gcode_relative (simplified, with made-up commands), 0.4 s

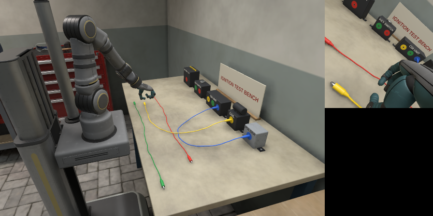R 317 215 55, 1 12 -99, 100 -9 0, 10, tips 14 24 91, 14 56 91, 5 36 62. Base. Camera 154 -771 535, 21 85 -47, 97 -26 -3

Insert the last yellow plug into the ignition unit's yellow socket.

G91 G1 X-1.8 Y2.2 Z-0.7 A-0.3 B0.2 C0.3 S9.7
